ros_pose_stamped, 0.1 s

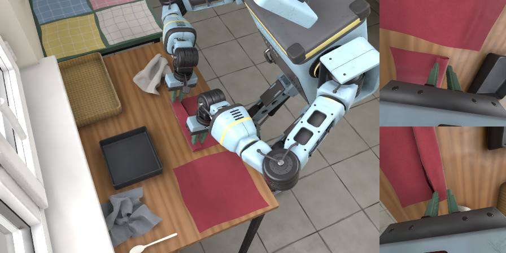R 462 -106 51, 20 0 -98, 98 -2 20, 20. L 465 100 51, 20 0 -98, 98 -1 20, 20. Base. Camera 769 722 1148, -23 -52 -83, -92 40 0
right_pose: {position: {x: 0.4623, y: -0.1062, z: 0.0514}, orientation: {x: 0.711, y: 0.696, z: 0.073, w: 0.069}}
right_gripper: {position: 0.0196}
left_pose: {position: {x: 0.4655, y: 0.1003, z: 0.0508}, orientation: {x: 0.709, y: 0.698, z: 0.071, w: 0.073}}
left_gripper: {position: 0.0197}
base: {forward: 0.0000, left: 0.0000, turn_left: 0.000}

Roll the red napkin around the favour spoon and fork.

right_pose: {position: {x: 0.4644, y: -0.1065, z: 0.0499}, orientation: {x: 0.712, y: 0.696, z: 0.066, w: 0.063}}
left_pose: {position: {x: 0.4678, y: 0.1006, z: 0.0492}, orientation: {x: 0.709, y: 0.699, z: 0.064, w: 0.067}}
